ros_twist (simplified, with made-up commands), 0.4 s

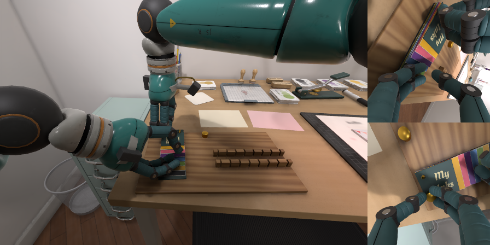R 524 37 44, 0 -1 -100, -96 29 0, 7, tips 0 -12 144, 12 9 145, -12 15 146. L 424 16 43, 39 -66 -65, 42 -50 76, 8, tips 0 13 145, 12 -12 147, -12 -12 147. Base. Head -1 35. Camera 195 -2 287, 82 -1 -57, -2 -100 0

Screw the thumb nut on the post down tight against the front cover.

right_twist: {linear: {x: -0.003, y: -0.004, z: 0.001}, angular: {x: 0.00, y: -0.01, z: -1.89}}
right_gripper: {position: 0.000}
right_thumb: {thumb_x: 0.000, thumb_y: 0.009, thumb_z: -0.003}
right_index: {index_x: 0.000, index_y: -0.002, index_z: 0.001}
right_middle: {middle_x: 0.000, middle_y: -0.016, middle_z: -0.006}
left_twist: {linear: {x: 0.000, y: 0.000, z: 0.000}, angular: {x: 0.00, y: 0.00, z: 0.00}}
left_gripper: {position: 0.011}
left_thumb: {thumb_x: 0.000, thumb_y: 0.000, thumb_z: 0.000}
left_index: {index_x: 0.000, index_y: 0.000, index_z: 0.000}
left_middle: {middle_x: 0.000, middle_y: 0.000, middle_z: 0.000}
cmd_vel: {linear: {x: 0.000, y: 0.000}, angular: {z: 0.000}}
head: {pan: 0.00, tilt: 0.00}
